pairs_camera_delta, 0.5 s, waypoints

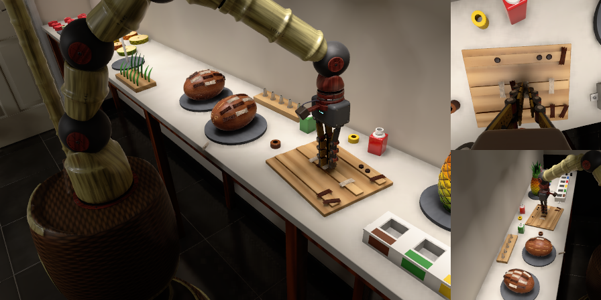R 278 26 1004, 13 85 52, 42 43 -80, 11. Base. Camera 1510, -11 -83 -55

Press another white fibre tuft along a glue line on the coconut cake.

position x=-119 y=-131 z=+64 rotation rx=-3.9 ry=-1.3 rz=-4.8 grip=-2 | base forward=+0 left=+0 turn_left=+0.0
